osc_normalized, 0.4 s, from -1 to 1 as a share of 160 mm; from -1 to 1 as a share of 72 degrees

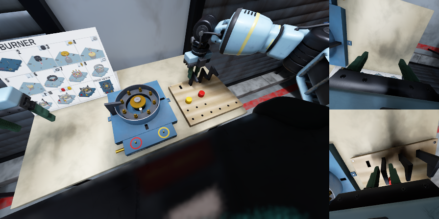R 551 -330 66, -1 0 -100, 0 -100 0, 26. L 479 303 137, 0 0 -100, 1 100 0, 87. Base. Head -22 58. Camera 185 -26 452, 49 -20 -85, -37 -93 0

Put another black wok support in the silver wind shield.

[0.000, -0.001, -0.008, 0.000, 0.000, 0.000, 1.00, 0.000, 0.000, 0.000, 0.000, 0.000, 0.000, -0.58, 0.000, 0.000, 0.000, 0.000, 0.000]
